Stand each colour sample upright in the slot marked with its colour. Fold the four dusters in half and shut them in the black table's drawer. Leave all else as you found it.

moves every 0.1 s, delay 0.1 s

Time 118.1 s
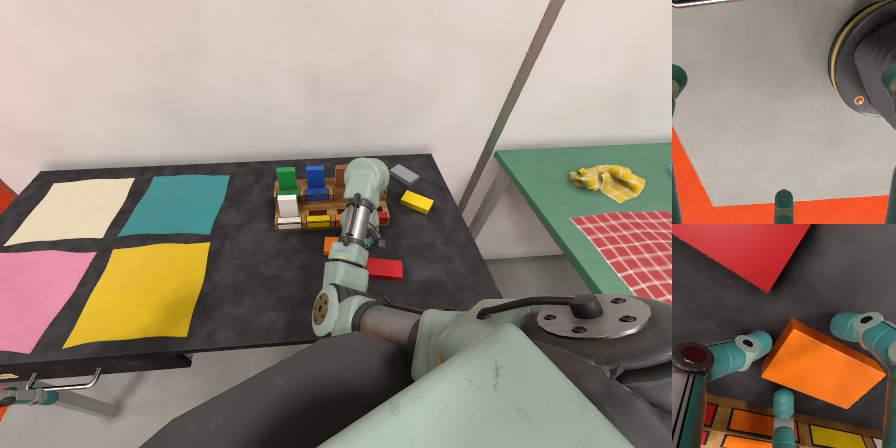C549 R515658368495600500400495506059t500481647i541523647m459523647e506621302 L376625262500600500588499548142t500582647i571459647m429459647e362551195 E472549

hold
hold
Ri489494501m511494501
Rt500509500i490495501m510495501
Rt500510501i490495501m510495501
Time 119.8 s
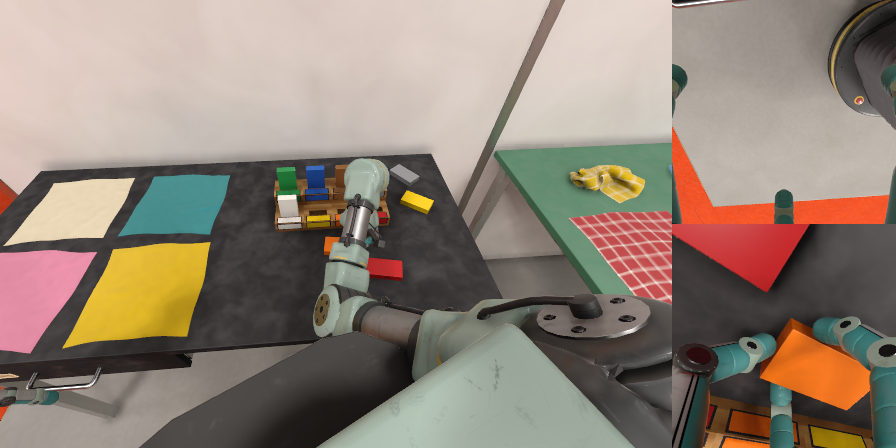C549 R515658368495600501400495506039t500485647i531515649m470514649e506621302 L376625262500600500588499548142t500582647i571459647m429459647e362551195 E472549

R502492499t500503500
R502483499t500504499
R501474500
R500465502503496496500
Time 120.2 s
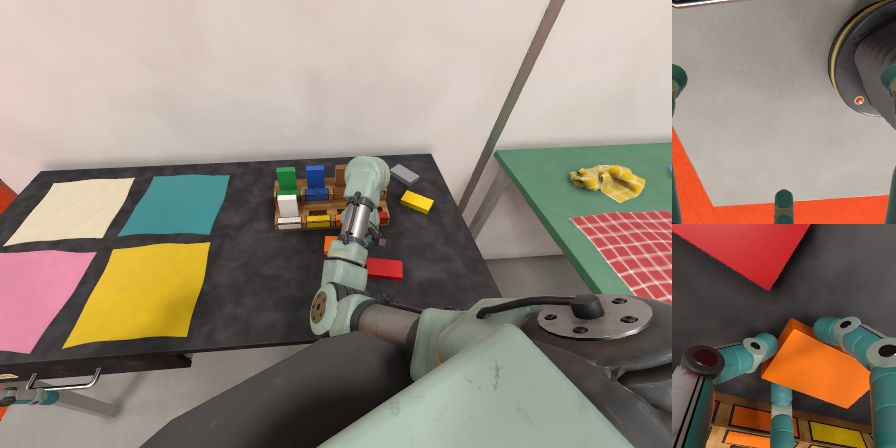C549 R515656368495600500400495506039t500486647i531515649m470515649e505620303 L376625262500600500588500548142t500582647i571459647m429459647e362551195 E472549

R499461504507492493500
R498464506510488489500
R499470507511487488500
R499477507511487488500
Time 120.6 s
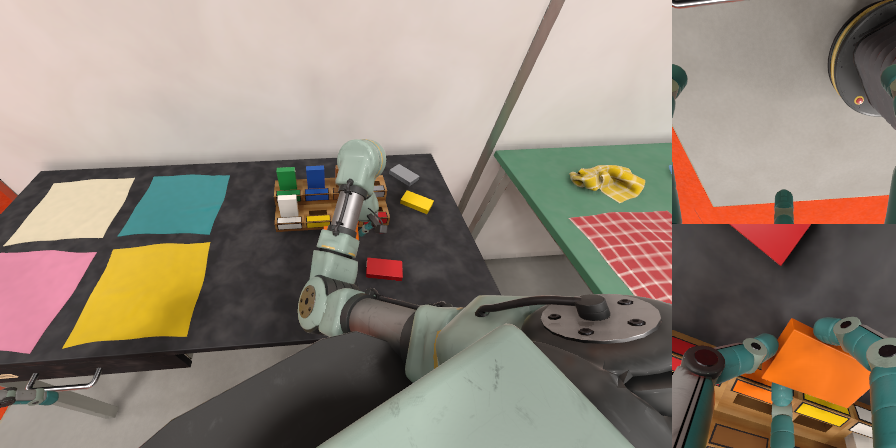C549 R515644370502600508400503497039t500486647i531516649m470515649e500616304 L376625262500600500588499548142t500582647i571459647m429459647e362551195 E472549

R499479507511487488500
R498480508512486488500
R498481507512486488500
R498483507512486488500
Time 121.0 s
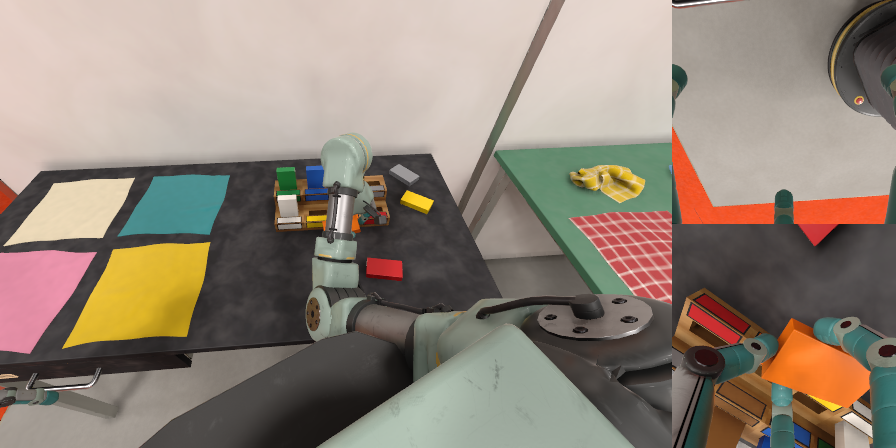C549 R514638373514597522403518483039t500486647i531516649m470515649e503619302 L376625262500600500588500548142t500582647i571459647m429459647e362551195 E472549

R498485507512487488500
R498488507512487488500
R498491507512486488500
R499492507511486488500
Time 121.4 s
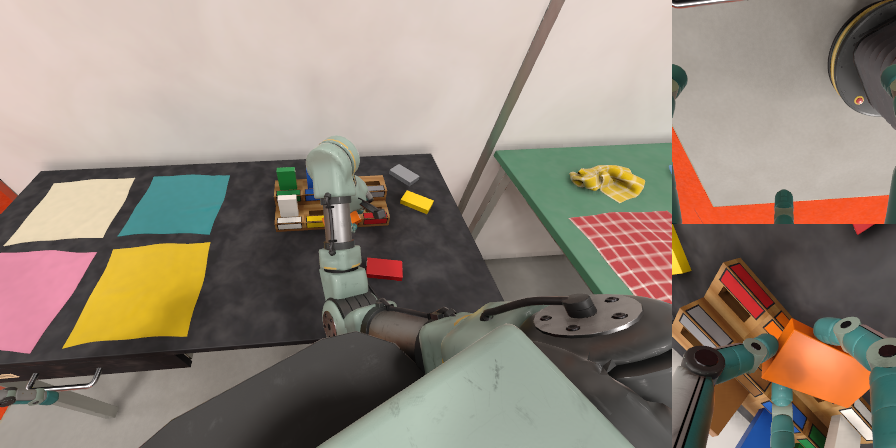C549 R513633376523590537410534473039t500486647i531516649m470516649e510624301 L376625262500600500588499548142t500582647i571459647m429459647e362551195 E472549

R499493507511486488500
R499494507511486489500
R499494507512486489500
R499494507512486489500
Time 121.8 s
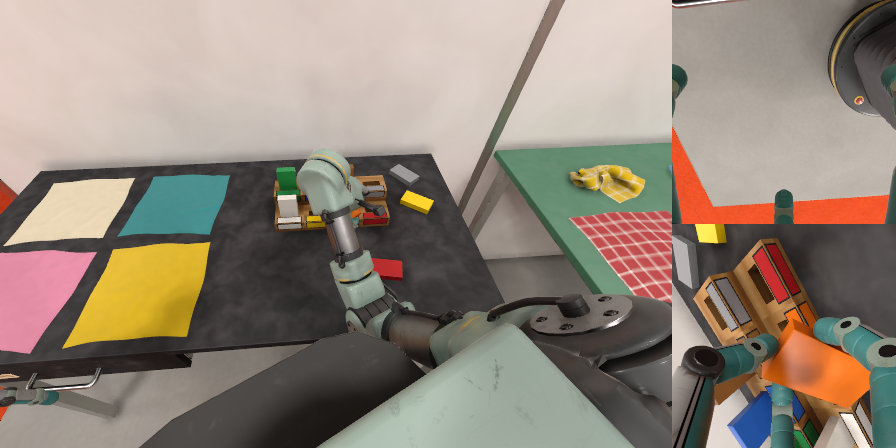C549 R513631379528581552421550464039t500486647i531516649m470516649e521628302 L376625262500600500588499548142t500582647i571459647m429459647e362551195 E472549

R499493507512486488500e544504511
R499494507512486488500
R499494507512486488500
R500496507512487488500
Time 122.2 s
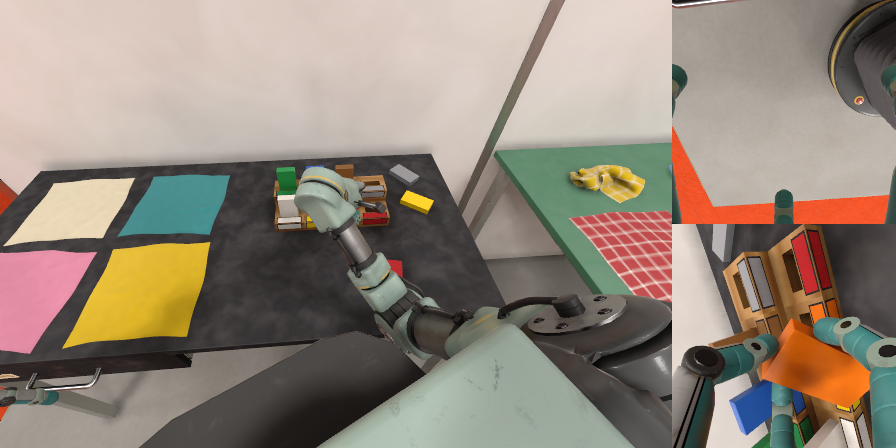C549 R512629382529569567435565461039t500486647i531516649m470516649e535631304 L376625262500600500588499548142t500582647i571459647m429459647e362551195 E472549

R500496507511487488500
R500498508511486488500
R499499508511486488500
R500500508512486488500
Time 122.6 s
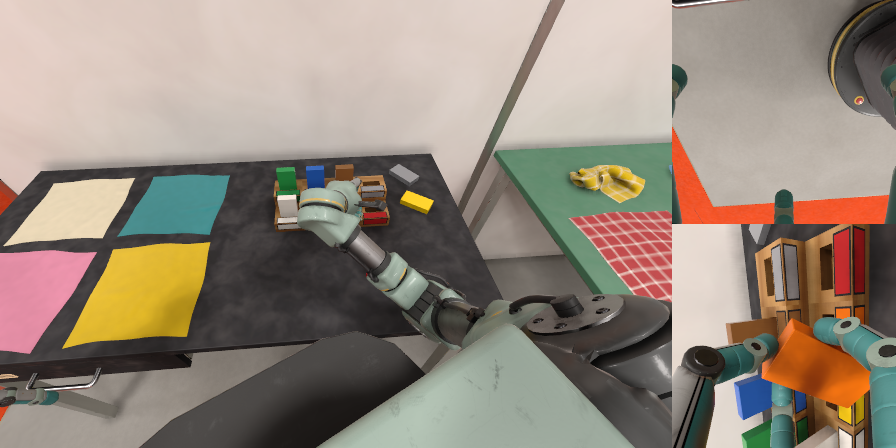C549 R511627385526555579451578462039t500486647i531516649m470516649e548629308 L376625262500600500588499548142t500582647i571459647m429459647e362551195 E472549

R500500507512486488500
R500501507512486488500
R500501507511486489500
R500501508511486489500
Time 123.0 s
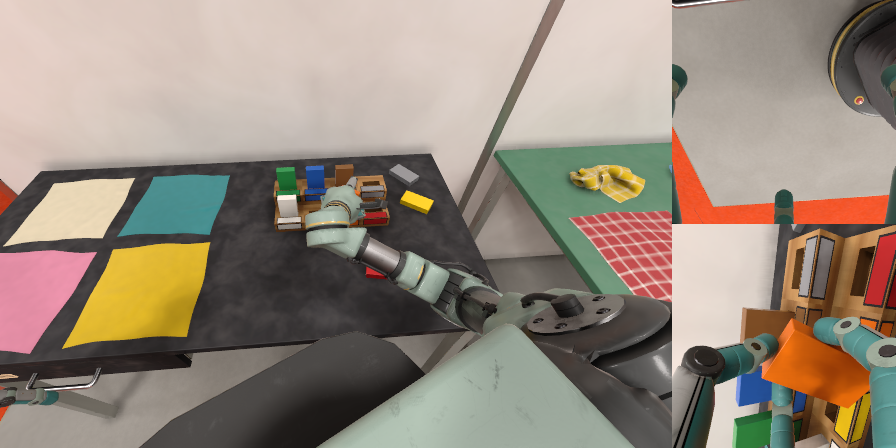C549 R510627388520541589468589467039t500486647i531516649m470516649e561625312 L376625262500600500588499548142t500582647i571459647m429459647e361551195 E472549

R500501508512486488500
R500501508512486488500
R500502508512486488500
R500503508511486488500
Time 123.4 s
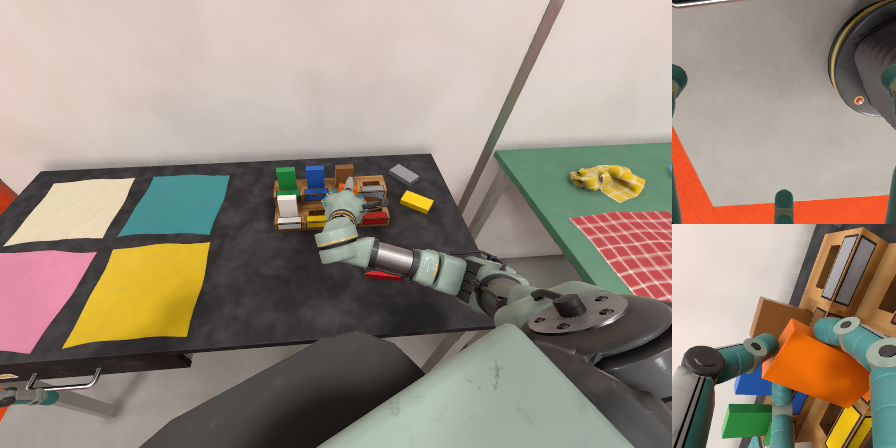C549 R509628390510526596486596475039t500487647i531516649m470516649e571620316 L376625262500600500588500548142t500582647i571459647m429459647e361551195 E472549

R501505507511487488500
R501506506510488490500
R501506505508490492500
R500506504506493494500
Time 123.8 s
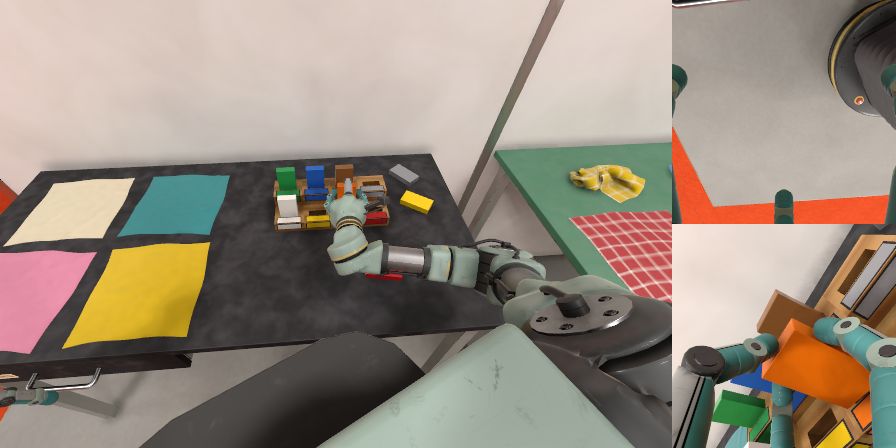C549 R509629393498514599501599486039t500487647i531516649m470516649e578614319 L376625262500600500588500548142t500582647i571459647m429459647e361551195 E472549

R500505503504495496500
hold
R501500500501498499500
hold
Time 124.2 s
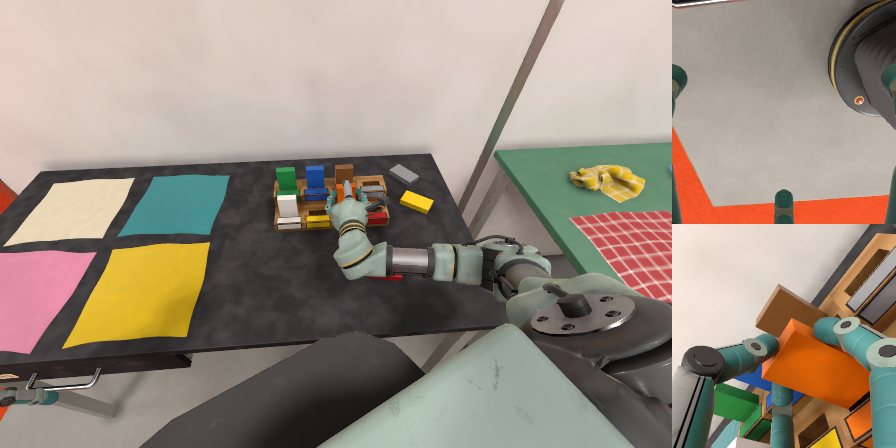C549 R509631394493510599506599491039t500487647i531516649m470516649e580612320 L376625262500600500588500548142t500582647i571459647m429459647e361551195 E472549

hold
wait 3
R500500500502500501500
R499501499504500501500
R499503499
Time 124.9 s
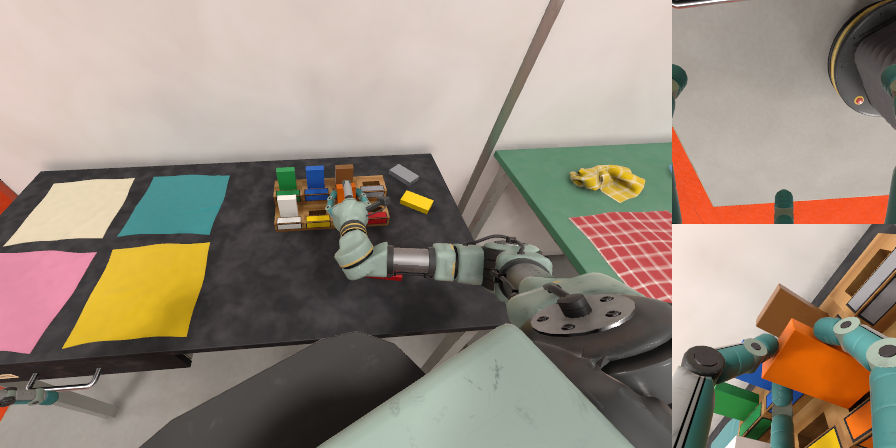C549 R509631394493509599507599491039t500487647i531516649m470516649e580612320 L376625262500600500588500548142t500582647i571459647m429459647e361551195 E472549

R499503499
R500503500
R501503499
R501502499
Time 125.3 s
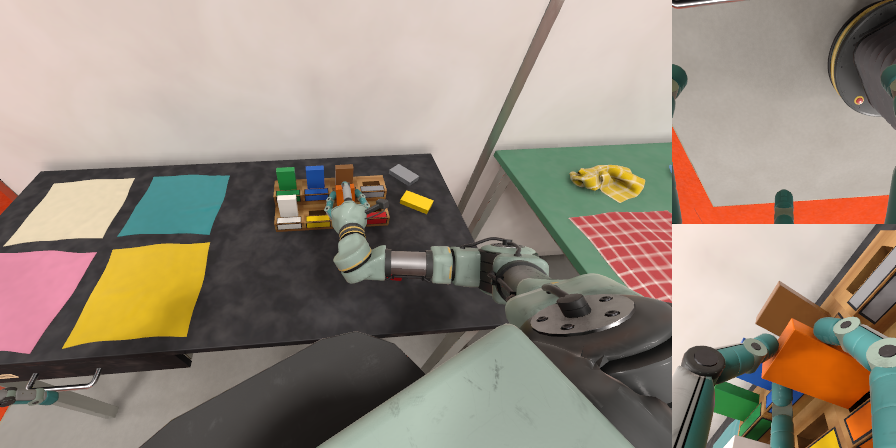C549 R508632394493506600506600494039t500487647i531516649m470516649e579613319 L376625262500600500588500548142t500582647i571459647m429459647e361551195 E472549

R500502499
R500501499500500501500
R501502499
R503503500500500502500
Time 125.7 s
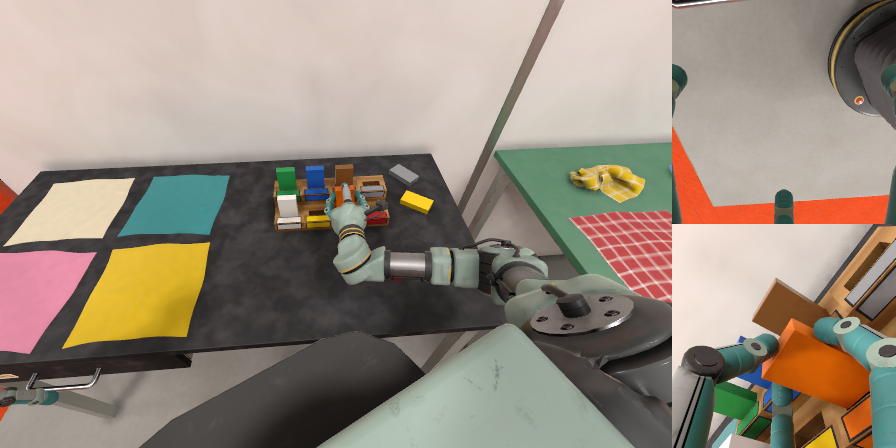C549 R508633394493506600506600494039t500487647i531516649m470516649e579613319 L376625262500600500588500548142t500582647i571459647m429459647e361551195 E472549

R503503500500500503500e499499502
R503502500
hold
hold
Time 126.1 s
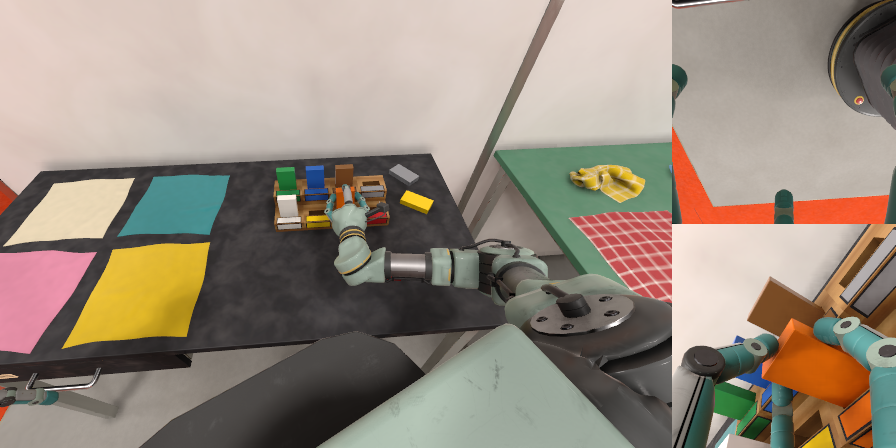C549 R508635394492506600503600494039t500487647i531516649m470516649e579613319 L376625262500600500588500548142t500582647i571459647m429459647e361551195 E472549

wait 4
R501498499
hold
hold
hold
R502501499500500501500
R503503499500500502500
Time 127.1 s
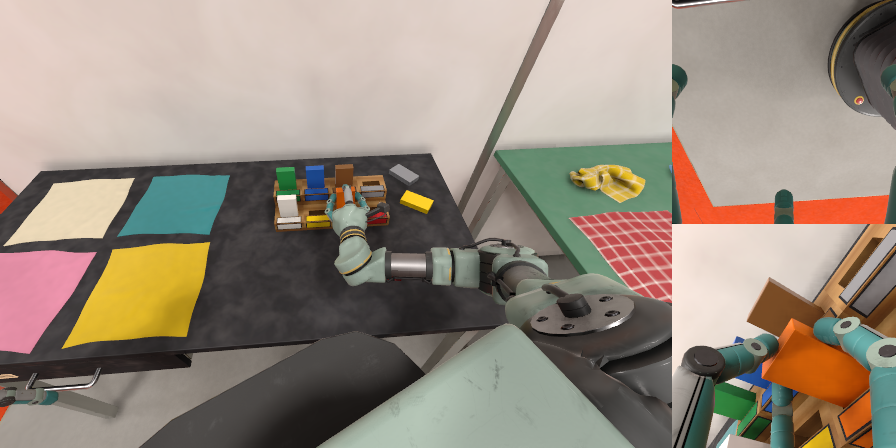C549 R508635394492506600503600494039t500487647i531516649m470516649e579613319 L376625262500600500588500548142t500582647i571459647m429459647e361551195 E472549

R503505500500500503500
R503505500
R502506500500500502500
R501506499
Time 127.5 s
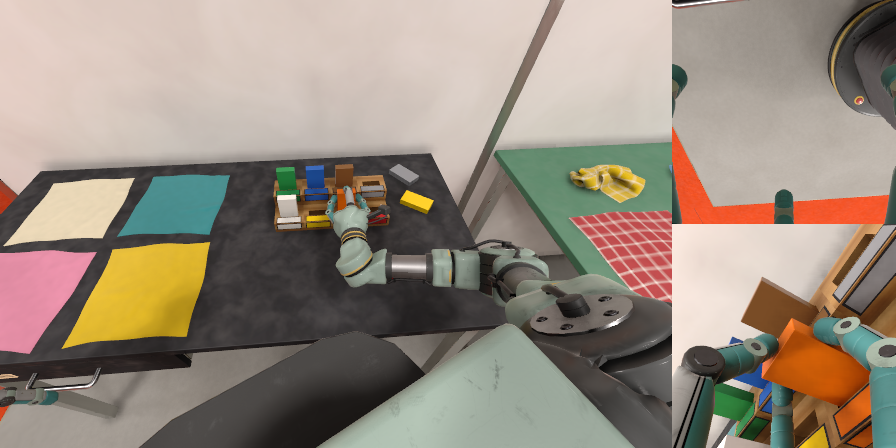C549 R509636394492506600500600494039t500487647i531516649m470516649e579613319 L376625262500600500588500548142t500582647i571459647m429459647e361551195 E472549

hold
R501502499
hold
R501500499
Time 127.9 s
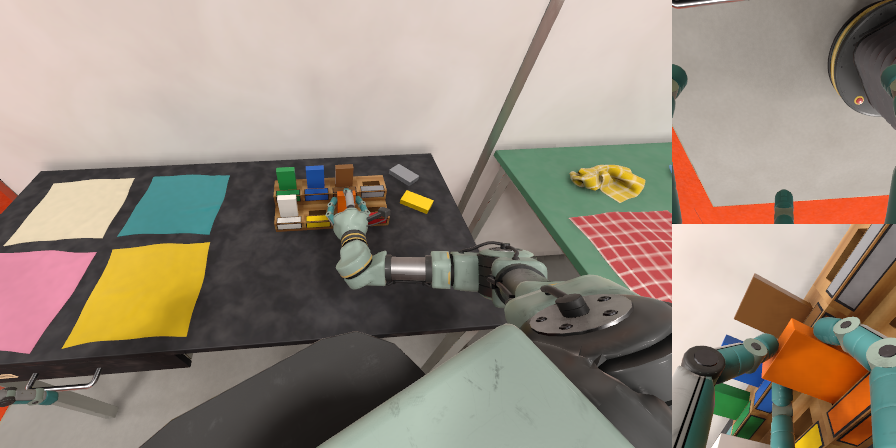C549 R509638394492506600500600494039t500487647i531516649m470516649e579614318 L376625262500600500588500548142t500582647i571459647m429459647e361551195 E472549

hold
hold
Rt500489499i512507500m488507500
Rt500492497i513507500m487507500
Rt500492497i514508500m486508500
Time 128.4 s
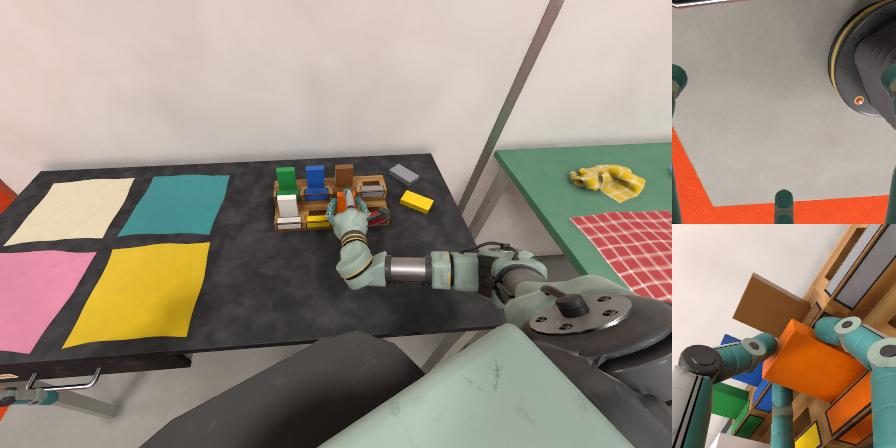C549 R509638394492506600500600494046t500483647i534518649m466518649e579614318 L376625262500600500588500548142t500582647i571459647m429459647e361551195 E472549

Rt500497500i508505499m491506499
Rt500501502i500502498m499502498
Rt500502502i497500498m502500498
Rt500503501m503499498
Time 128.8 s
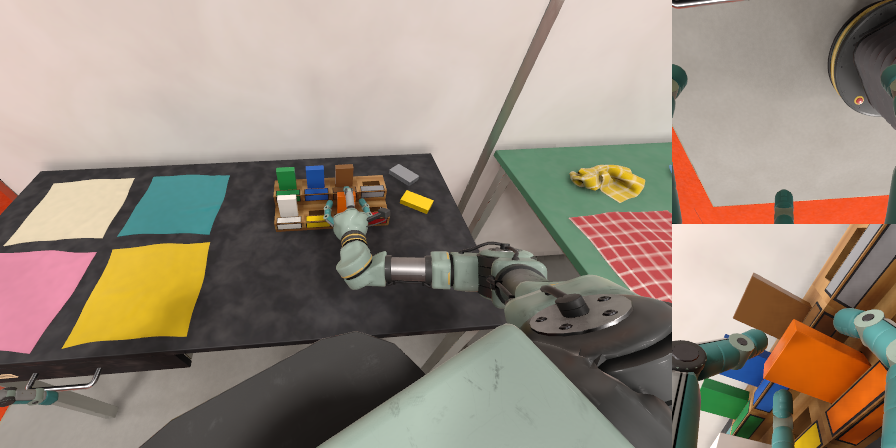C549 R509638394492506600500600494064t500478646i543524648m457524648e579614318 L376625262500600500588500548142t500582647i571459647m429459647e361551195 E472549

hold
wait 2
R501498493
R502497485
R503496473
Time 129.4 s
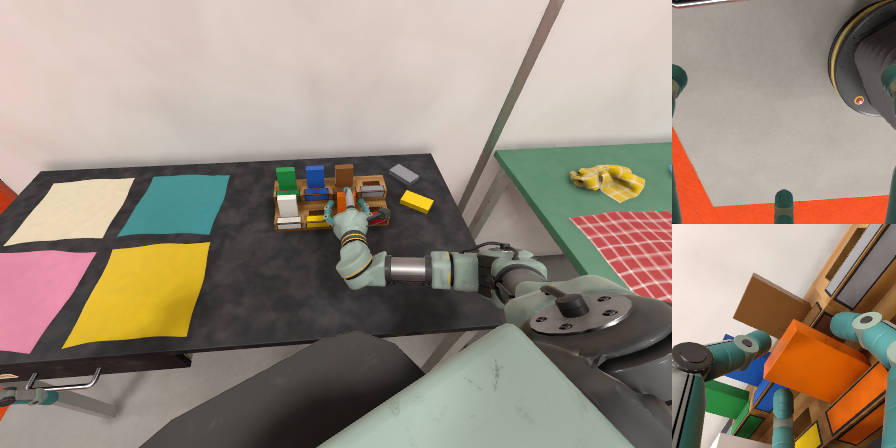C549 R509638394492506600500600494059t500480647i541523647m459523647e579614318 L376625262500600500588500548142t500582647i571459647m429459647e361551195 E472549

R505493467499501501500
R510490470497505505500
R515487479494510509500
R519485487492514513500
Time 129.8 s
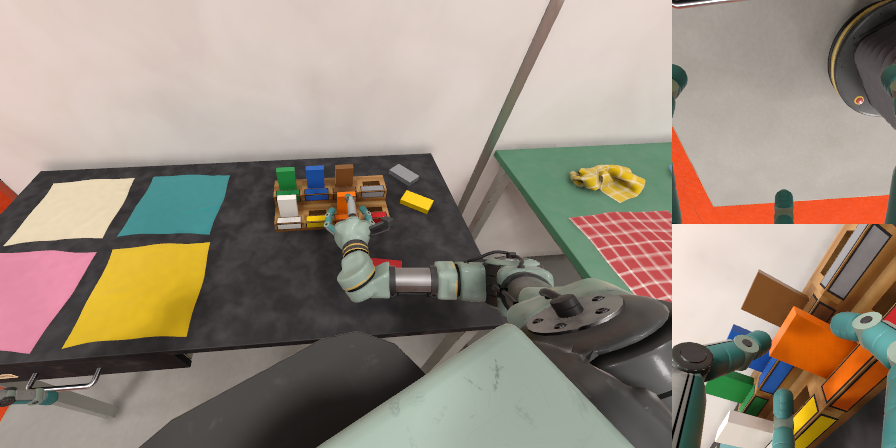C549 R510637385493507600498600493059t500481647i541523647m459523647e582616314 L376625262500600500588500548142t500582647i571459647m429459647e361551195 E472549

R521484490491516515500
R522485493491517516500
R523487496490517516500
R523491503490518516500e487512492
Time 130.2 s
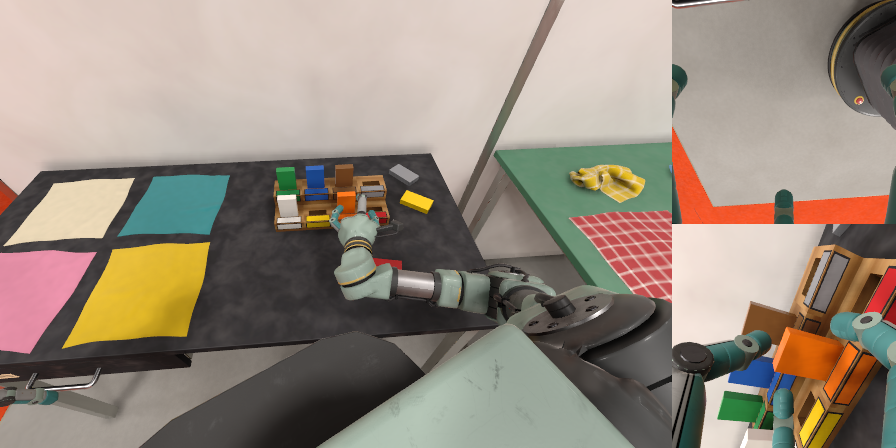C549 R517632381508517598481597485059t500481647i541523647m459523647e581621309 L376625262500600500588500548142t500582647i571459647m429459647e361551195 E472549

R523494508490517516500
R522496512491518516500
R522497514491517516500
R521498515490517516500
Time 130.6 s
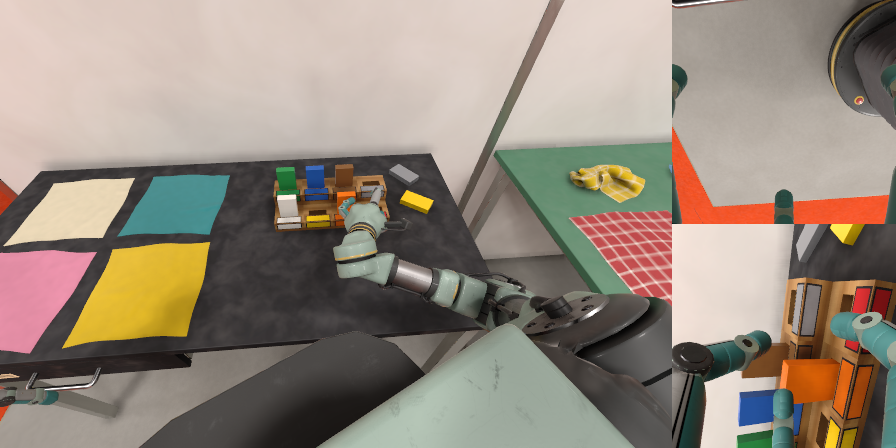C549 R525630383522530593461590480059t500481647i541523647m459523647e577624306 L376625263500600500588500548142t500582647i571459647m429459647e361551195 E472549

R522498515490517516500
R522498515490517516500
R523498515490517516500
R522497516490517516500
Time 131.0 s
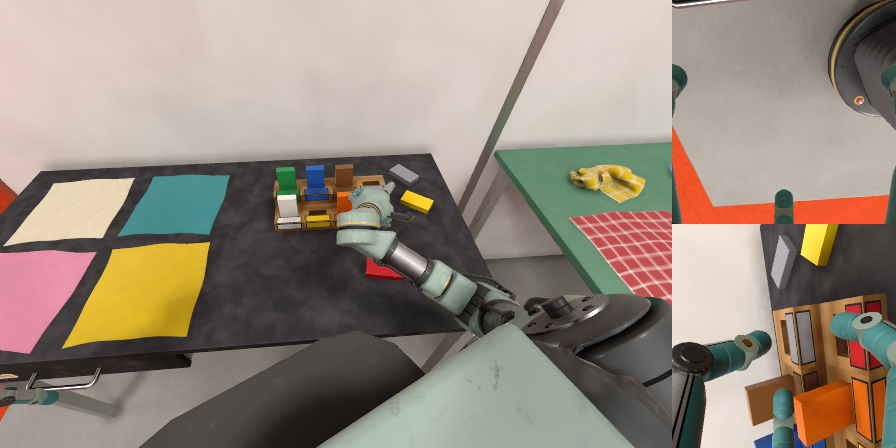C549 R532631388533545583442579480059t500481647i541523647m459523647e570627306 L376625262500600500588500548142t500582647i571459647m429459647e361551195 E472549

R522497516490517516500
R522497515490517516500
R523498515490517516500
R523499514490517516500
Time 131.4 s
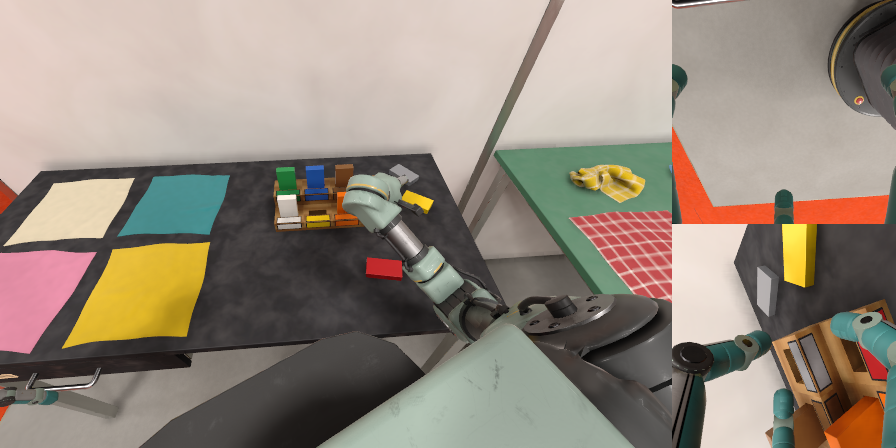C549 R539630393538560570425565485059t500481647i541523647m459523647e561628308 L376625262500600500588500548142t500582647i571459647m429459647e361551195 E472549

R523501514491517516500
R523503512491517516500
R523505511490517516500
R524506509490517516500
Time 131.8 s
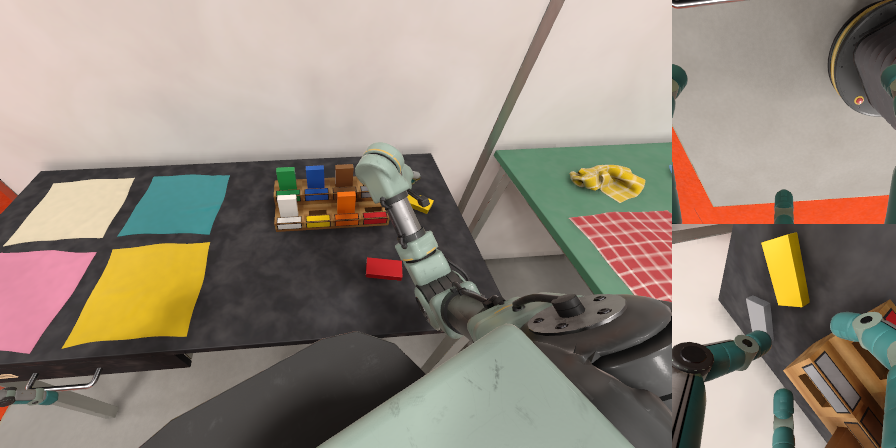C549 R546631397538574556413549495059t500481647i541523647m459523647e553626313 L376625262500600500588500548142t500582647i571459647m429459647e361551195 E472549

R524506509490517516500
R524507508490517516500
R524507509490517516500
R523507509490517516500
